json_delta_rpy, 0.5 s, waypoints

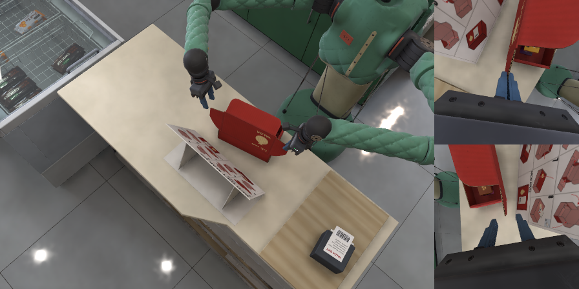R 858 -235 242, -3 31 -95, 96 26 6, 40. L 769 104 197, 14 -28 -95, -96 -26 -6, 2. Base. Camera 1446 279 1499, -34 -26 -90, -69 72 5

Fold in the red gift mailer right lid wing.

{"right": {"position": {"x": -1.2, "y": 10.3, "z": -28.1}}, "left": {"position": {"x": 0.2, "y": 0.8, "z": 0.2}, "rotation": {"roll": -0.1, "pitch": -0.3, "yaw": 0.1}, "grip": 0.00}}
